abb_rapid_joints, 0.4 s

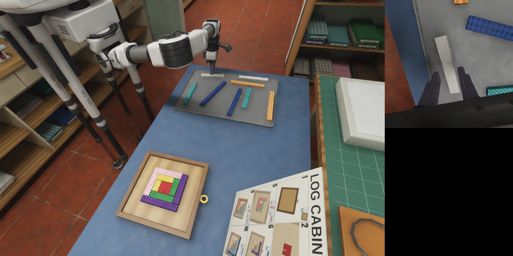R joints 5 105 -97 113 -79 77 86, 525 357 46, -1 0 -100, 35 -94 0, 32. Torso joints 592. Base. Camera 958 -429 638, -40 50 -77, 84 54 -9
MoveAbsJ [4.5,104.8,-97.4,112.8,-78.6,77.4,85.6], vmax, fine, tool0;
g_MoveTo 32.2;
Set_torso [591.8];
Set_base [0.0,0.0,0.0];

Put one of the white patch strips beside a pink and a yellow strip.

MoveAbsJ [4.0,103.1,-100.1,112.9,-81.2,75.6,86.2], vmax, fine, tool0;
